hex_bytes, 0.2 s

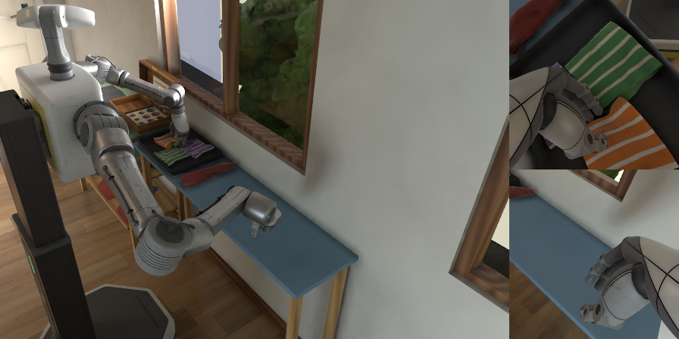R 40 995 1122, -22 97 15, 56 0 83, 30, tips 15 27 134, 26 74 136, 7 74 135, -11 43 71. L -346 1093 1864, -30 87 39, -54 -50 68, 28, tips 15 -29 135, 26 -73 136, 7 -73 135, -11 -43 71. Base. Camera 1137, 1 56 83, 100 -3 0

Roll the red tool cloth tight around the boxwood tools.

800800800800800800B5B8008008008008008008008008008008008007FD81978A8397FA7FFBA0800800800800800800800800800800800800800800800
